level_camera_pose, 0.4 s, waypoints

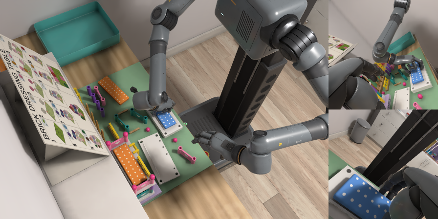R 70 1362 785, 1 100 0, 85 0 53, 53, tips 17 10 124, 27 79 125, 6 80 125, -13 42 57. L 244 1158 523, -27 94 21, 74 34 -58, 96, tips 17 13 122, 29 -106 123, 6 -107 125, -18 -107 121. Base. Camera 1415, 5 86 50, 100 -6 0
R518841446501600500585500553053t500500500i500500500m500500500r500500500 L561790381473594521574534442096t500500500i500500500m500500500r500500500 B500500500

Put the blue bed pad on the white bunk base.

R518841446502600501585498553058t500498500i500502500m500502500r500499501 L561790381472594520574535443096
